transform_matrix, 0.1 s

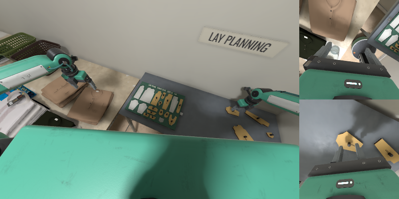R 504 -639 48, 1 0 -100, 16 -99 0, 40. L 486 437 250, 0 0 -100, 0 -100 0, 110. Base. Camera 123 4 748, 52 4 -86, 7 -100 0
right matrix: 0.987 0.163 0.006 0.504 0.163 -0.987 -0.002 -0.639 0.006 0.003 -1.000 0.048; gripper: 0.040
left matrix: 1.000 0.001 -0.001 0.486 0.001 -1.000 0.000 0.437 -0.001 0.000 -1.000 0.250; gripper: 0.110
base: 0.000 0.000 0.000

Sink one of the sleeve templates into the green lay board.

right matrix: 0.987 0.163 0.006 0.504 0.163 -0.987 -0.002 -0.639 0.006 0.003 -1.000 0.045
left matrix: 1.000 0.001 -0.001 0.485 0.001 -1.000 -0.001 0.437 -0.001 0.001 -1.000 0.250
